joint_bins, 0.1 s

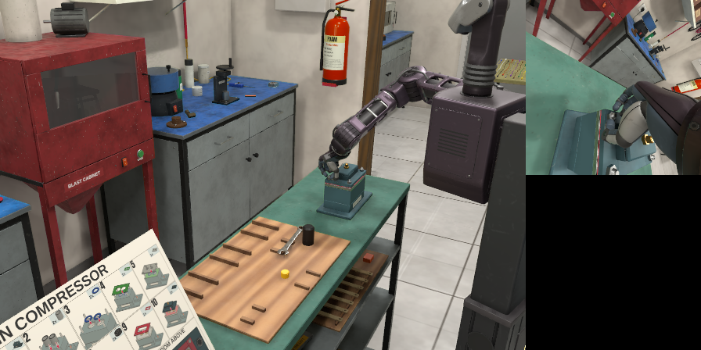R joints 93 24 -122 102 48 -74 103, 525 -92 111, -5 -17 -98, 98 -21 -1, 9, tips 14 24 90, 15 55 91, 6 36 62, -8 34 53, -18 32 48. Torso joints 772. Base. Camera -451 1106 775, 67 -63 -39, -68 -73 0

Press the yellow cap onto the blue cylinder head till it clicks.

136 126 122 130 134 131 130 30 128 128 128 128 128 128 128 128 128 128 128 128 128 128 128 129 128 128 128
